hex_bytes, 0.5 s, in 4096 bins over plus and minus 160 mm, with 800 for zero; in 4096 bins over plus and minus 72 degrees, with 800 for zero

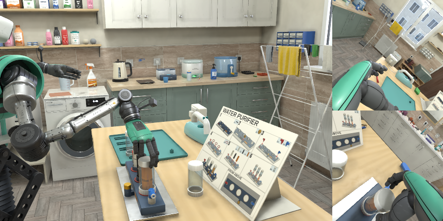R -73 411 957, 2 100 1, 55 -1 -83, 67, tips 14 5 124, 24 87 126, 6 88 125, -10 41 60, -22 40 54. L -530 205 1693, 79 27 -55, -55 -8 -83, 96, tips 15 12 123, 21 -106 124, 4 -106 125, -13 -107 122, -28 -104 102. Base. Camera 570, 0 24 97, 100 2 0

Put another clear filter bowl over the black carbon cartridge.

8338126E18028208014D38008008008008008008008008008028058247FA80A82F800800800800800800000800800800800800800800800800800800800800800800800800800
